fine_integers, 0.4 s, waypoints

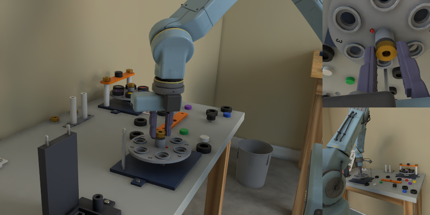R 496 238 82, 1 0 -100, 74 68 0, 23. Base. Camera 224 867 367, 39 -86 -32, -90 -43 5
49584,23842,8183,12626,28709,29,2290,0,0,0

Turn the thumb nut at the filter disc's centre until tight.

49328,24970,8176,24068,20085,97,1501,35,-8,1
